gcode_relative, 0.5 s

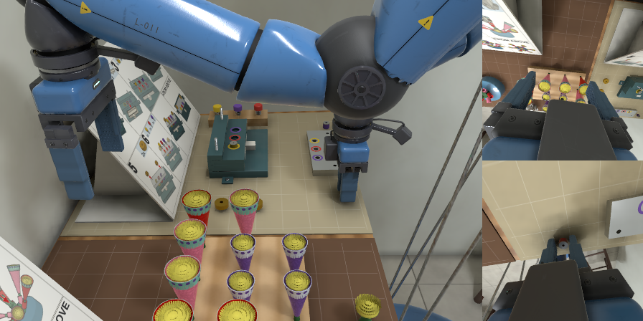R 256 -90 803, 0 0 -100, 8 -100 0, 25. L 595 187 1039, 0 0 -100, 0 -100 0, 94. Base. Camera 343 629 1343, 13 -83 -55, -99 -12 -5

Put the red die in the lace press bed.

T1 G91 G1 X0.2 Y0.1 Z4.8 A0.0 B0.0 C0.0 S0.0
